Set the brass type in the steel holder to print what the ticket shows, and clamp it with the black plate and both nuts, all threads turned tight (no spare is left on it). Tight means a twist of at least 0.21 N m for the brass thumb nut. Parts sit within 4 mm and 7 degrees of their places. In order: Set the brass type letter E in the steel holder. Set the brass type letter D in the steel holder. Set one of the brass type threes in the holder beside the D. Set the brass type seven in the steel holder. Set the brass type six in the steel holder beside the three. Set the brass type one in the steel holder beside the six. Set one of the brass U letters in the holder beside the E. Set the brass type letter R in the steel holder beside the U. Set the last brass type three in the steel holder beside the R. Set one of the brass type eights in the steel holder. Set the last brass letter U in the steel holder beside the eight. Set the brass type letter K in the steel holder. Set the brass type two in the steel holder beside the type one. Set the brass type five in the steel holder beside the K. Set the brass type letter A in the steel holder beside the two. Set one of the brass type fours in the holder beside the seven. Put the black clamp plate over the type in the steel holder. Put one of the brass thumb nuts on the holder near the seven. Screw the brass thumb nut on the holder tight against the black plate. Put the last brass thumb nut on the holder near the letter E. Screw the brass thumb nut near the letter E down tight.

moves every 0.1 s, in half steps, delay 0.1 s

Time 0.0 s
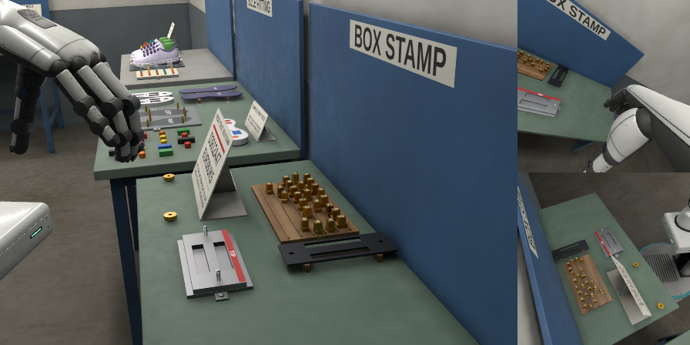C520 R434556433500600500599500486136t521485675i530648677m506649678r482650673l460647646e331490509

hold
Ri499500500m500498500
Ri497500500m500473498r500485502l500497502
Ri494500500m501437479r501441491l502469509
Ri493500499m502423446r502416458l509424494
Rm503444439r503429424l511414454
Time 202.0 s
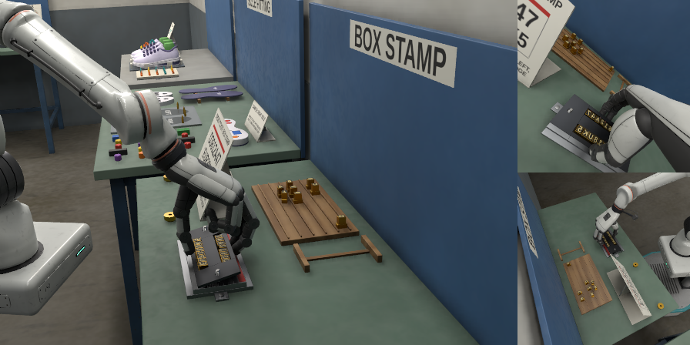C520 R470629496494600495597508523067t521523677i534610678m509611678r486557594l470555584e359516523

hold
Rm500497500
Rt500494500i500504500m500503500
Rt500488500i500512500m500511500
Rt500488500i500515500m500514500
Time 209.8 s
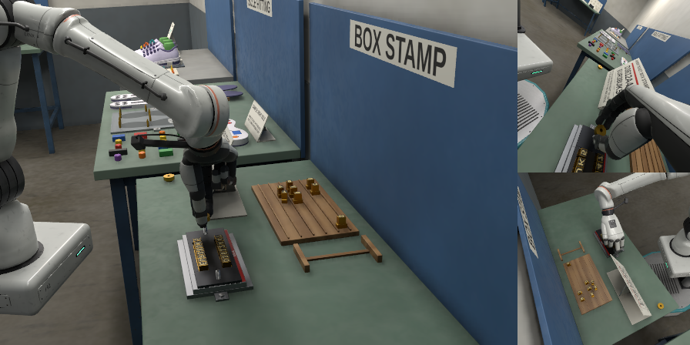C520 R464622518500600504493496600020t521543676i533584678m509585678r486560580l469560572e381522515

hold
hold
hold
hold
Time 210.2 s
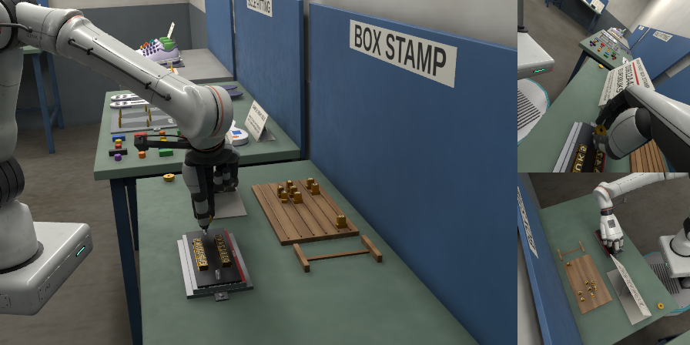C520 R465623517500600503492497600020t521543676i533584678m509585678r486560580l469560572e382522515

R498500502
R498504502
R498506502
R498506502
hold
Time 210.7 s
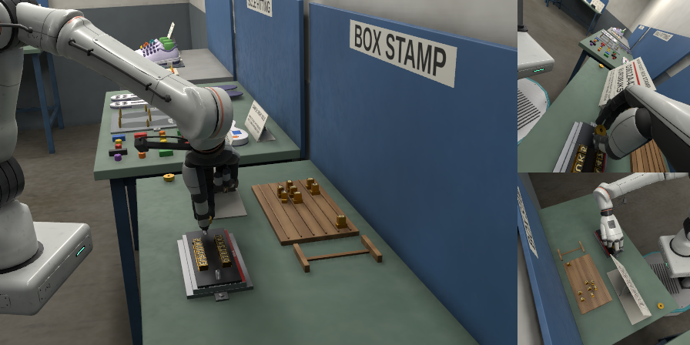C520 R465624518500600503492497600020t521543676i533584678m509585678r486560580l469560572e382522515

R496500500
R496500498
R498500496
hold
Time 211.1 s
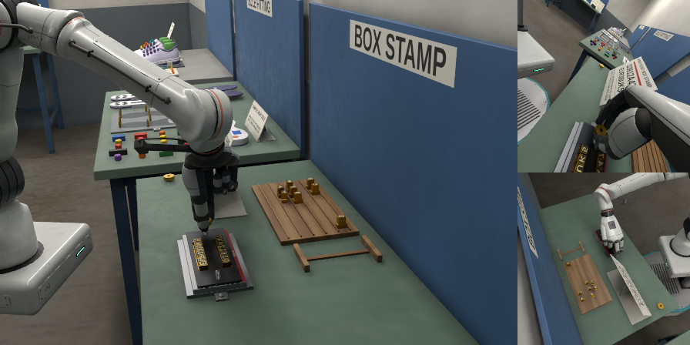C520 R464625518500600503492497600020t521543676i533584678m509585678r486560580l469560572e383522515

R502500498
R502500500
R502500502
R498500504
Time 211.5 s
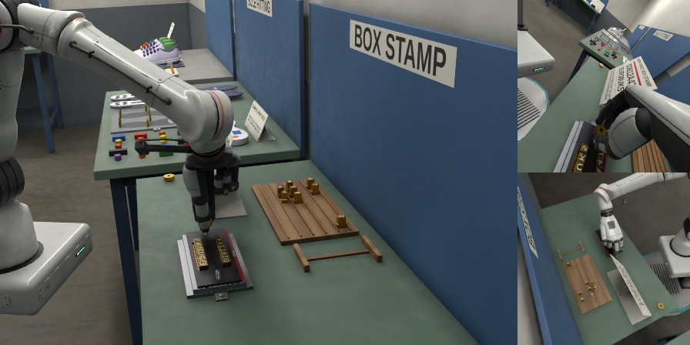C520 R465625517500600504492496600020t521543676i533584678m509585678r486560580l469560572e383523515

hold
R496502500
hold
hold
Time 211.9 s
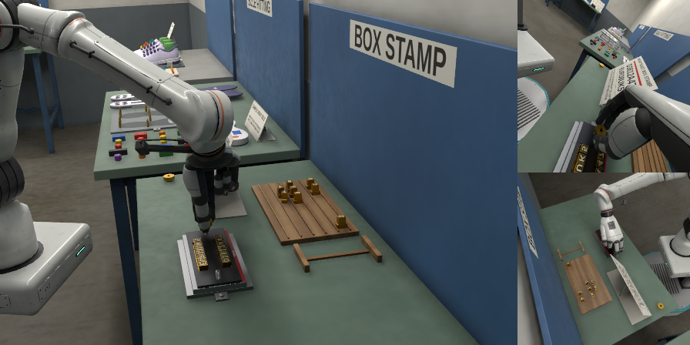C520 R464625518500600503492497600020t521543676i533584678m509585678r486560580l469560572e383523515

hold
hold
R498502498
R498508498500502500500
R500510500500518500500
